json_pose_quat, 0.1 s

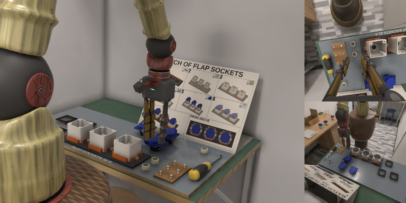R 551 53 113, -1 0 -100, 11 99 0, 38. Camera -309 -507 559, 79 53 -31, 57 -82 5
{"arm": {"position": [0.551, 0.053, 0.113], "rotation": [0.003, -0.055, -0.998, -0.001], "gripper": 0.038}}

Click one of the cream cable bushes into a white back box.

{"arm": {"position": [0.552, 0.051, 0.082], "rotation": [-0.001, -0.062, -0.998, 0.001]}}
